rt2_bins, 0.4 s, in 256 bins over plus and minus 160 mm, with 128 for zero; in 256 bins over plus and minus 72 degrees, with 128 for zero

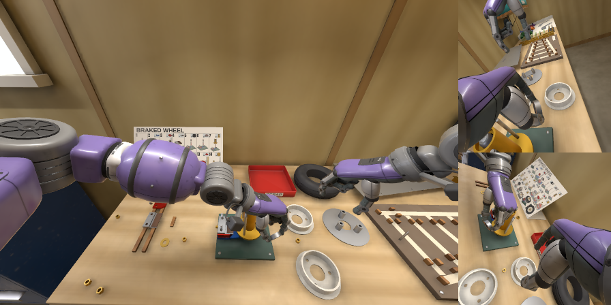R 420 -267 1068, 0 0 -100, 71 71 0, 40, tips 15 9 124, 15 84 125, 6 44 74, -10 40 66. L 382 -113 977, -17 -21 -96, -35 93 -14, 13, tips 15 -28 124, 15 -68 125, 7 -44 63, -10 -42 56. Base. Head 1 33. Camera 160 2 1372, 84 2 -54, 2 -100 0

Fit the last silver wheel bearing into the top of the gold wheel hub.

0 128 128 128 128 128 128 149 128 128 128 128 128 128 128 128 128 128 128 128 129 147 139 130 102 114 255 128 128 128 128 128 128 128 128 128 128 128 128 128 128 128 128 128
